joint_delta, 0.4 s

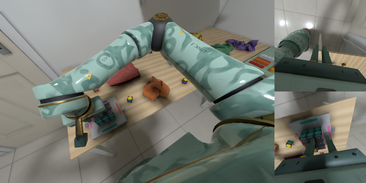R joints 114 5 -98 114 -130 102 -102, 417 39 94, 23 0 -97, 1 100 0, 36. L joints 91 75 -52 136 158 -140 21, 373 311 182, -1 0 -100, 100 -8 -1, 12. Torso joints 187. Base. Head -30 52. Camera 202 -37 451, 53 -31 -79, -50 -87 0

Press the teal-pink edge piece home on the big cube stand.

R466482529382616496387500 L501500500501501500501500 B500500500
